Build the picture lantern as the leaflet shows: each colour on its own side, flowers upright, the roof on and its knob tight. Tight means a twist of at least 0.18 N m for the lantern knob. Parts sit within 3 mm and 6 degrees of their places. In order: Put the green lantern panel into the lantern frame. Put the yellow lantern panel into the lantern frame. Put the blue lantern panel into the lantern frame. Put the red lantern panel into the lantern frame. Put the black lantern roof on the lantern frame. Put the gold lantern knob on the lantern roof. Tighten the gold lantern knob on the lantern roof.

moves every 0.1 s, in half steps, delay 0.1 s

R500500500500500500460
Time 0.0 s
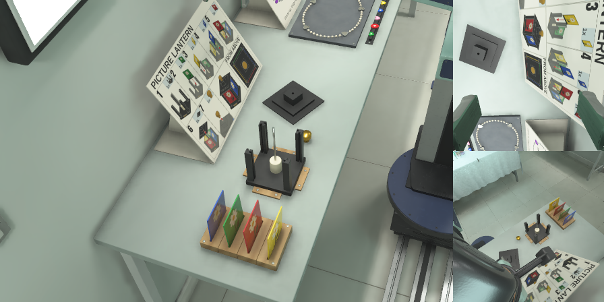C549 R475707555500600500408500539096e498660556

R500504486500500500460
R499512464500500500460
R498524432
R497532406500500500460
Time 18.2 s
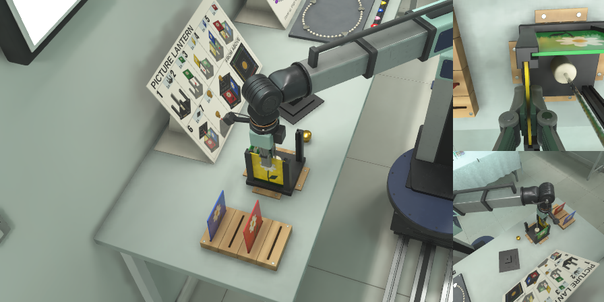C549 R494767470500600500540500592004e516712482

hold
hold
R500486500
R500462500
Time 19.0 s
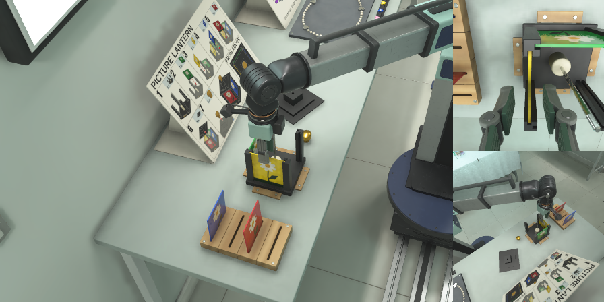C549 R494757469500600500532500595030e516705481

R473462473500454500500
R467470467500454500500
R463478465500454500500
R461486465500454500500
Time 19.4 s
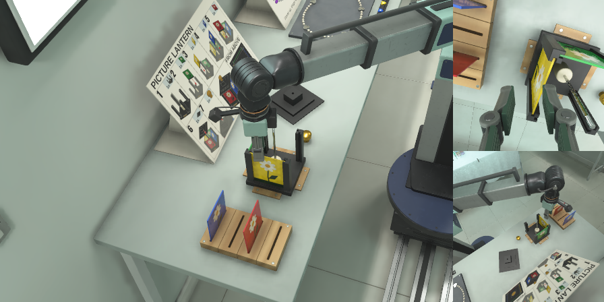C549 R489750465500600500504500600030e511698478

R459490463500454500500
R459494463500456500500
R459496463500456500500
R459498463500454500500
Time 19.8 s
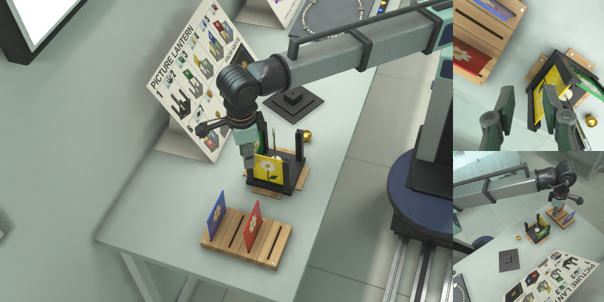C549 R482748458500600500476500597030e504696471

R459500463500454500500
R459500461500454500500
R459502461500454502500
R459504461500454502500
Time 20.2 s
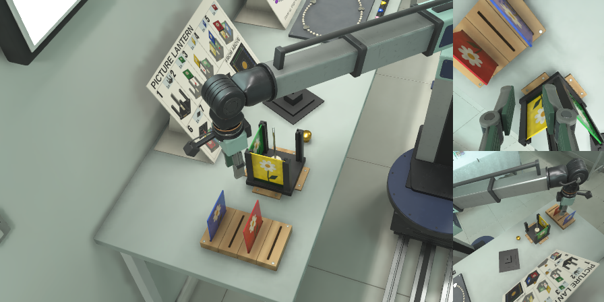C549 R474748451501600500449500586030e496696464

R459506463500454500500
R459510463500454500500
R461514463500454500500
R463520465500456500500
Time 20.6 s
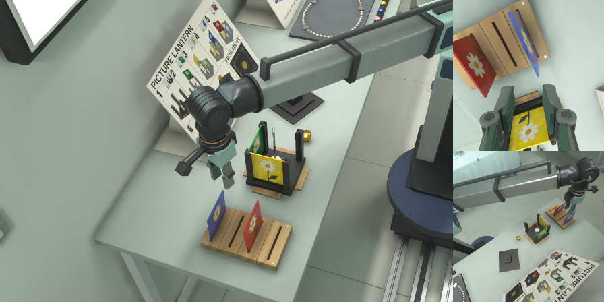C549 R467750444500600500427500568030e489697458

R467526469500456500500
R473532477498458500500
R482532485498466500500
R492528492500478500500
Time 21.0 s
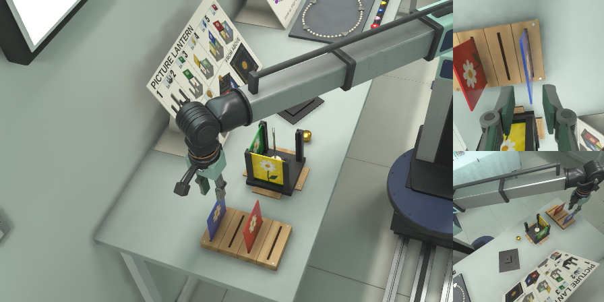C549 R461755439500600500411500546030e483700452

R496520498500488500500
hold
R500504500
hold
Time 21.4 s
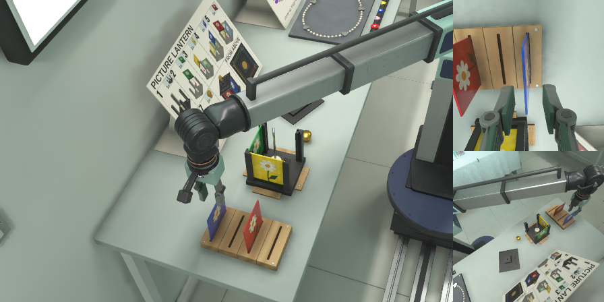C549 R461758439500600500408500539030e482704451

hold
hold
R500516500
R500532500
R500550500
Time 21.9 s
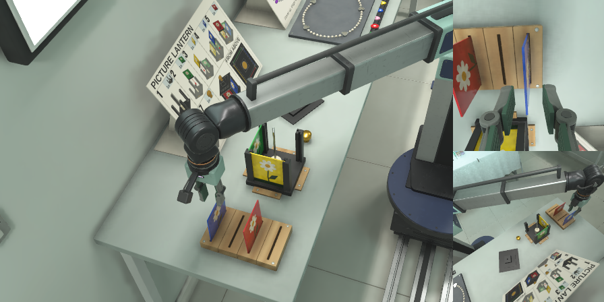C549 R461758438500600500408500539030e482704451

R500554500500500500488
R500544500
R500532500
R500516500
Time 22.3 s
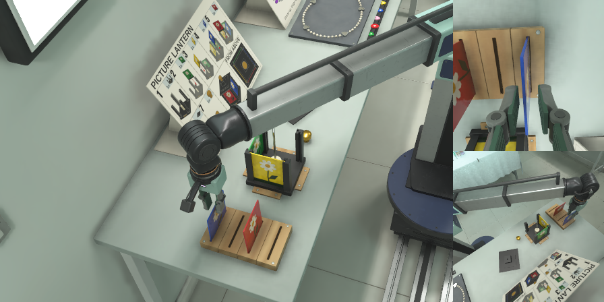C549 R461767438500600500408500539018e482712451

hold
hold
R500500500500500500482
hold
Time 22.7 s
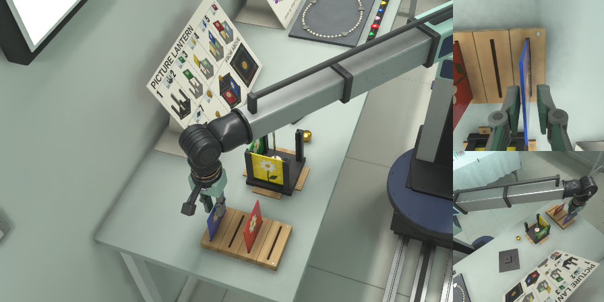C549 R461769438500600500408500539018e482714451

hold
hold
hold
hold
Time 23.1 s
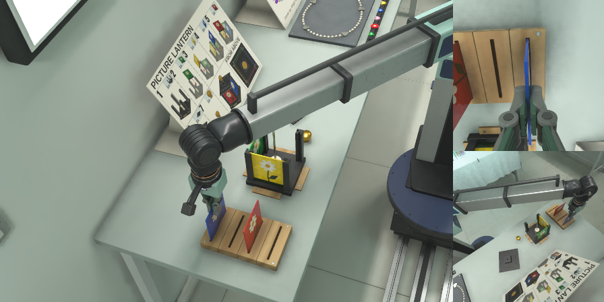C549 R461769438500600500408500539002e482714451

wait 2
R500478500
R500454500
R500428502500508500500
R502414504500520500500
R504406506500532500500
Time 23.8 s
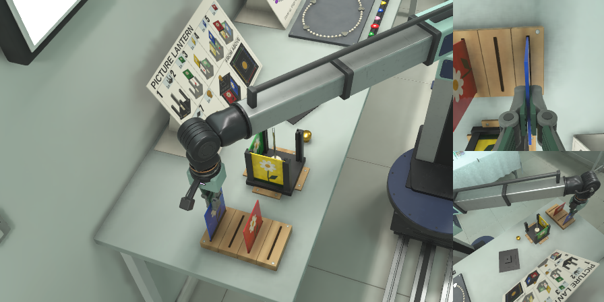C549 R461763438500600500408500540002e482708452

R510402512500538500500
R515404519500542500500
R521408527500544500500
R529412537500544500500
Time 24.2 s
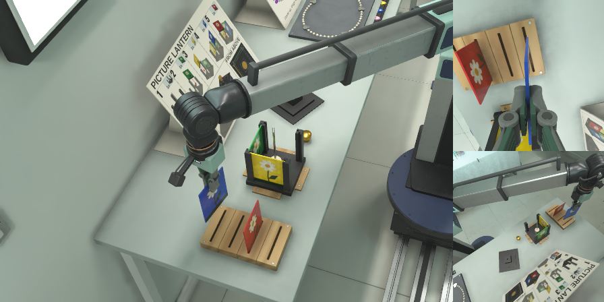C549 R462746440500600500419500559002e483693453

R536420545500544500500
R544428556500544500500
R548438562500544500500
R554450568500542500500
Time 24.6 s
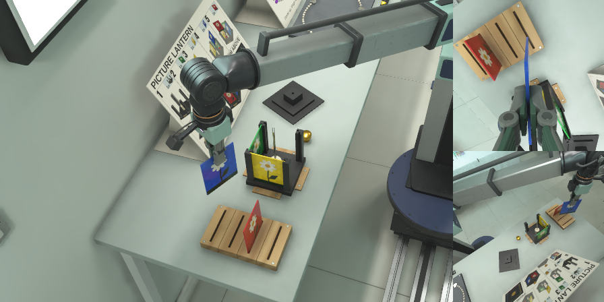C549 R468731448500600500439500579002e489680460

R556460572500542500500
R559470576502544498500
R559478578502544498500
R561484578500544498500
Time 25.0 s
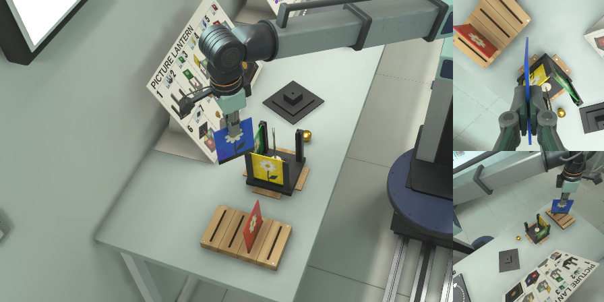C549 R478723461500600500462500592002e499673472

R561486578500542500500
R561488578500544500500
R561488578500544500500
R561496578500544500500
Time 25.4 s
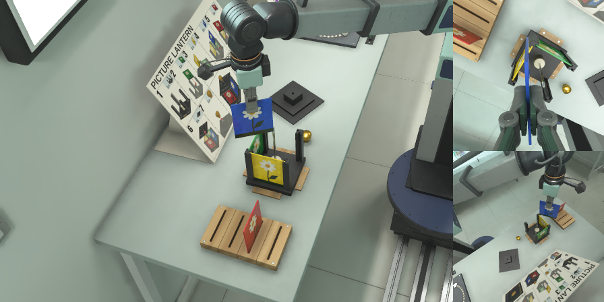C549 R489720475500600500488500599002e510671485

R559508578500542500500
R556532570502542500500
R546554558502542498500
R531568539500540498500
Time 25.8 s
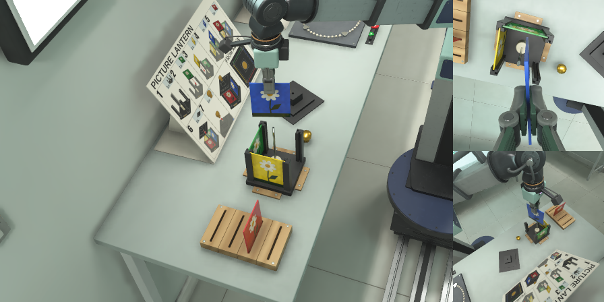C549 R500721488499600500515501599002e522673498

R517570523500536500500
R508556510500524500500
R504540504500514500500
R500520500
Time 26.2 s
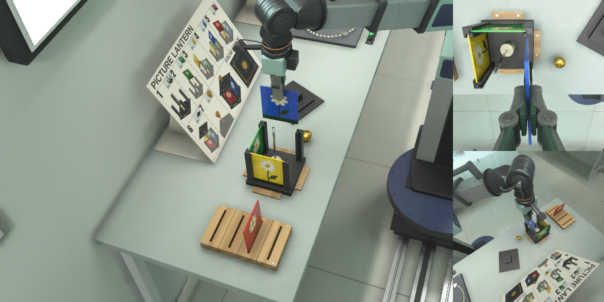C549 R504733494500600500537500593002e526684503

hold
hold
R500500500
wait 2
R500504500
R500510500
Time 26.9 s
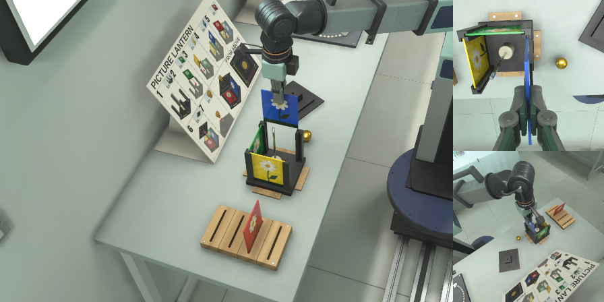C549 R504736494500600500539500592002e526686503

R500514500
R500518500
R500524500
R500532500
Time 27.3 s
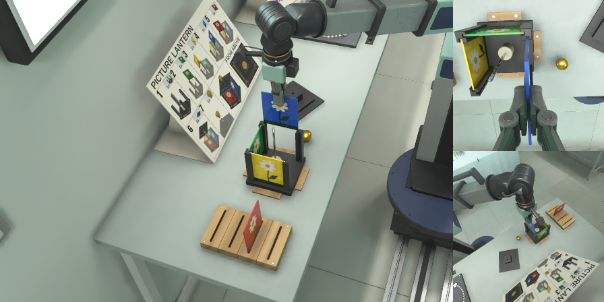C549 R504738494500600500539500592002e526688503

R500550500
R500566500
R500580500
R500586500
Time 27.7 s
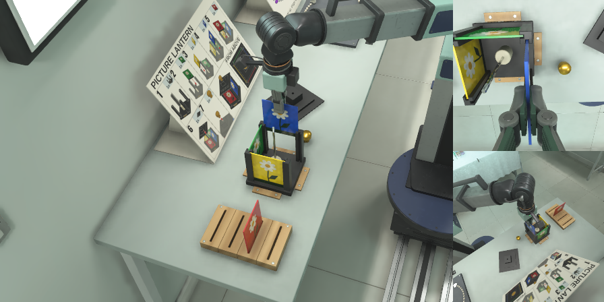C549 R504746494500600500539500592002e527695503

R500582500
R500572500
R502556500
R502540500
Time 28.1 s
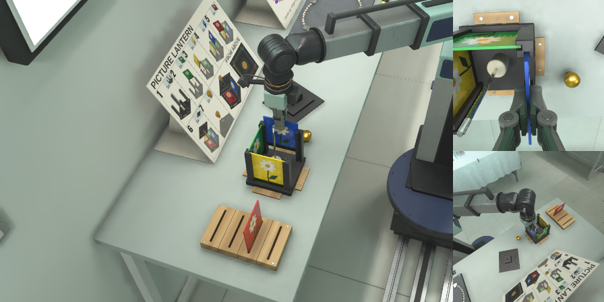C549 R504761494500600500539500592002e527708504

R500524500
R500512500
R500506500
hold
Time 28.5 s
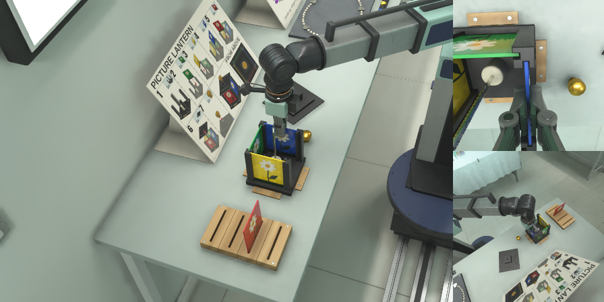C549 R504766494500600500539500592002e527712504

hold
R500500500500500500514
hold
hold
hold
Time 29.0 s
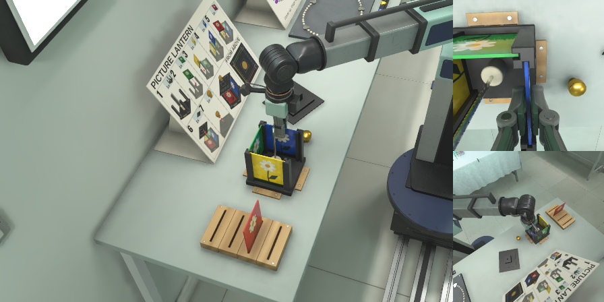C549 R505767494500600500539500592014e527713504

R500496500
R500476500
R500450500500498500510
R498426498500486500500
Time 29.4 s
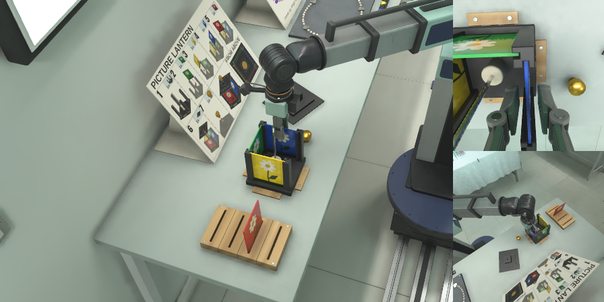C549 R505765494500600500539500592020e527712504

R498412494500472500500
R494410486500460500500
R493412476500456500500
R487422460500454500500
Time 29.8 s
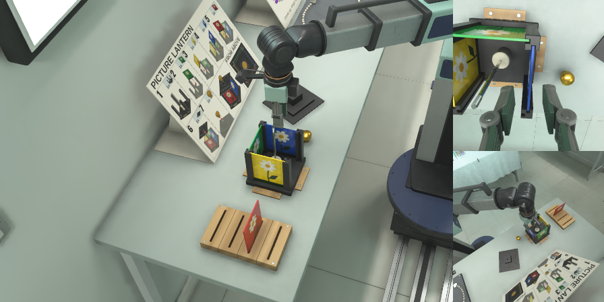C549 R504751493500600500526500597030e527699503

R484432445500454500500
R478448431500454500500
R475462423500454500500
R473480415500454500500
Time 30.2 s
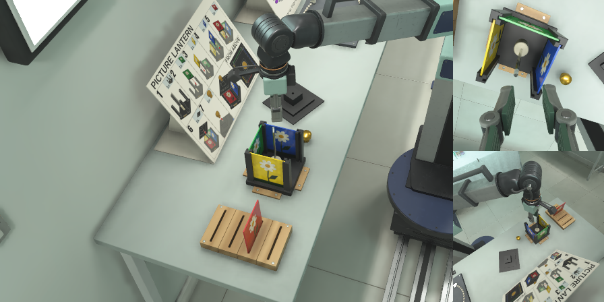C549 R501738484500600500497500600030e523688495

R473494413500454500500
R473504411500454500500
R473510413500454500500
R473516413500454500500
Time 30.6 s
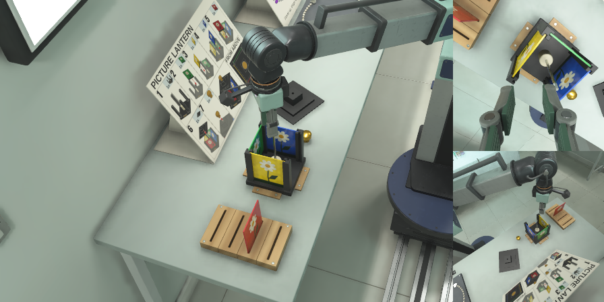C549 R496736469500600500469500595030e518686481

R471520413500454500500
R473524413500454500500
R473526415500456500500
R475530417500456500500
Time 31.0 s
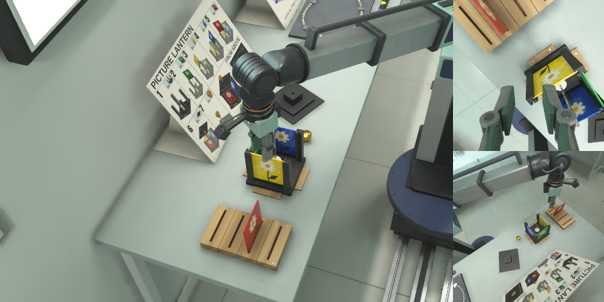C549 R491739453500600500443500582030e512688466

R475534419498454500500
R475542421498454500500
R477548425498454500500
R480556439500458500500
